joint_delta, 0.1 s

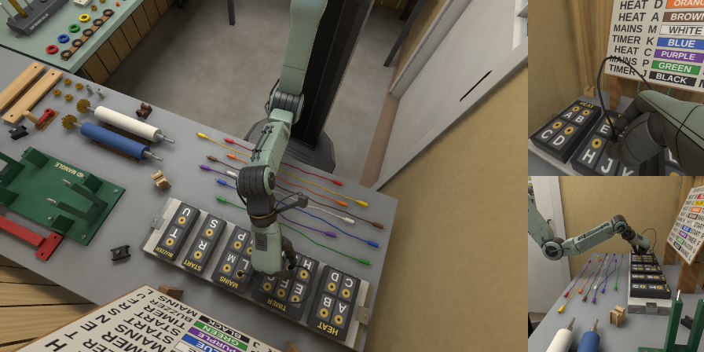R joints -14 24 93 25 -75 15, 681 288 104, -10 52 -85, 98 21 2, 1, tips 20 42 148, 22 70 150, 8 54 77, -14 52 68. Torso joints 606. Base. Camera 789 249 852, -36 -19 -91, -50 86 2

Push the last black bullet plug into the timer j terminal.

R501502490507499503499t501507498i501494499m500500500r500500500 B500500500
